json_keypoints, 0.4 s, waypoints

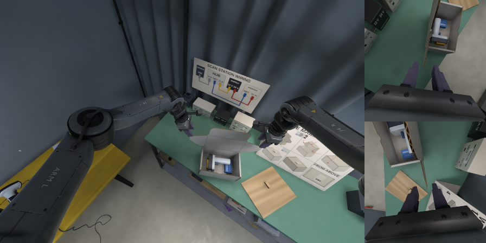R 609 -352 278, 0 0 -100, 100 -1 0, 36. L 615 31 273, -1 -37 -93, -100 2 1, 36. Base. Camera 230 12 942, 55 9 -83, 17 -99 0
{"right": {"points": [609.3, -351.7, 398.4, 580.9, -351.5, 278.5, 636.6, -352.1, 278.2]}, "left": {"points": [616.7, 75.6, 384.5, 586.9, 31.3, 273.4, 642.9, 30.0, 273.0]}, "base": [0.0, 0.0, 0.000]}

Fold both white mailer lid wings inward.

{"right": {"points": [609.9, -353.7, 342.9, 581.5, -353.5, 223.0, 637.3, -354.1, 222.8]}, "left": {"points": [614.2, 55.3, 334.1, 585.0, 10.7, 223.0, 641.0, 10.1, 222.7]}}
